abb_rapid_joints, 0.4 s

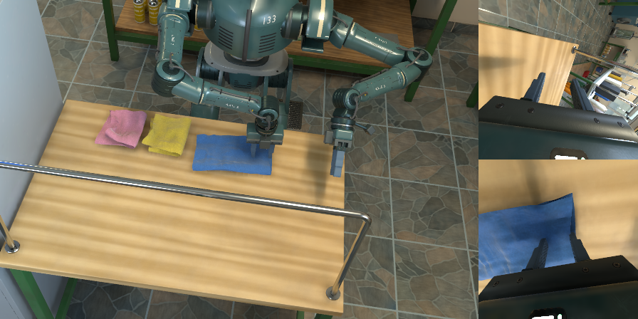R joints 89 -1 -103 92 88 -76 89, 363 92 819, 0 1 -100, -8 100 1, 42. L joints 66 74 -67 127 45 -64 -32, 508 300 957, 76 -1 -65, 65 -1 76, 49. Torso joints 332. Base. Camera 1479 34 2210, -61 -1 -79, -10 99 7
T_ROB_R: MoveAbsJ [88.9,-1.3,-103.3,91.7,88.2,-76.4,88.7], vmax, fine, tool0;
T_ROB_R: g_MoveTo 42.3;
T_ROB_L: MoveAbsJ [66.1,74.2,-66.5,126.7,44.8,-63.9,-31.6], vmax, fine, tool0;
T_ROB_L: g_MoveTo 49.4;
Set_torso [331.5];
Set_base [0.0,0.0,0.0];

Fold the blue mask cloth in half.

T_ROB_R: MoveAbsJ [88.6,-1.4,-103.5,91.5,87.9,-76.2,88.6], vmax, fine, tool0;
Set_base [-0.1,-0.1,0.0];
